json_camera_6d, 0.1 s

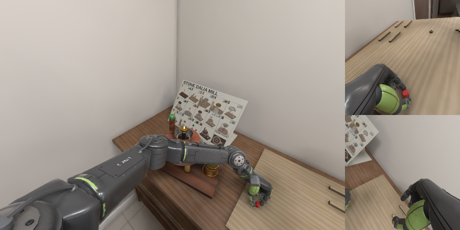R 479 111 349, 0 81 58, 38 -54 75, 24, tips 15 20 124, 15 74 125, 6 43 74, -10 40 66, -21 39 59. L 331 339 546, 2 97 22, -100 4 -5, 8, tips 16 -29 125, 15 -61 125, 6 -43 74, -10 -40 66, -21 -39 60. Base. Head 28 36. Camera 618, 0 -81 -58
{"right": {"position": [0.479, 0.111, 0.349], "rotation": [-0.924, -0.222, 0.313, 0.383, -0.539, 0.750], "gripper": 0.024, "thumb": [0.015, 0.020, 0.124], "index": [0.015, 0.074, 0.125], "middle": [0.006, 0.043, 0.074], "ring": [-0.010, 0.040, 0.066], "little": [-0.021, 0.039, 0.059]}, "left": {"position": [0.331, 0.339, 0.546], "rotation": [0.053, 0.221, -0.974, -0.998, 0.035, -0.047], "gripper": 0.008, "thumb": [0.016, -0.029, 0.125], "index": [0.015, -0.061, 0.125], "middle": [0.006, -0.043, 0.074], "ring": [-0.010, -0.040, 0.066], "little": [-0.021, -0.039, 0.060]}, "base": [0.000, 0.000, 0.000], "head": [0.484, 0.621]}

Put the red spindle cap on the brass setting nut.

{"right": {"position": [0.479, 0.111, 0.350], "rotation": [-0.924, -0.221, 0.313, 0.383, -0.540, 0.749], "gripper": 0.024, "thumb": [0.015, 0.019, 0.124], "index": [0.015, 0.074, 0.125], "middle": [0.006, 0.044, 0.074], "ring": [-0.010, 0.040, 0.066], "little": [-0.021, 0.039, 0.059]}, "left": {"position": [0.331, 0.341, 0.547], "rotation": [0.054, 0.223, -0.973, -0.998, 0.036, -0.047], "gripper": 0.006, "thumb": [0.015, -0.030, 0.125], "index": [0.015, -0.060, 0.125], "middle": [0.006, -0.043, 0.074], "ring": [-0.010, -0.040, 0.066], "little": [-0.021, -0.039, 0.060]}, "base": [0.000, 0.000, 0.000], "head": [0.484, 0.621]}
